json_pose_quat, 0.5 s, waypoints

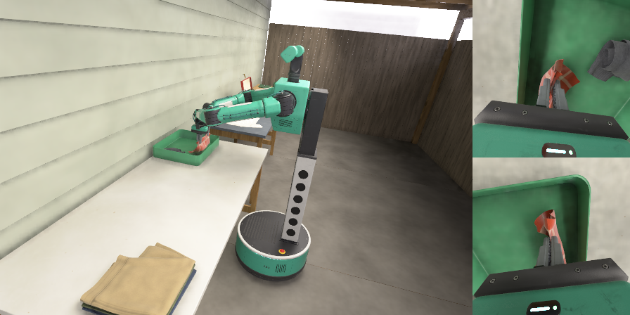R 654 -149 117, 0 0 -100, -100 -4 0, 3. L 646 38 114, -1 0 -100, 100 3 -1, 7. Base. Camera -31 1817 845, 20 -90 -40, -96 -25 10
{"right": {"position": [0.654, -0.149, 0.117], "rotation": [0.001, 0.721, -0.692, 0.001], "gripper": 0.003}, "left": {"position": [0.646, 0.038, 0.114], "rotation": [0.001, -0.695, -0.719, 0.003], "gripper": 0.007}, "base": [0.000, 0.000, 0.000]}

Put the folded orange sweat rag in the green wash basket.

{"right": {"position": [0.638, -0.167, 0.088], "rotation": [0.001, 0.721, -0.693, 0.002], "gripper": 0.000}, "left": {"position": [0.629, 0.019, 0.084], "rotation": [0.001, -0.696, -0.718, 0.003], "gripper": 0.005}}
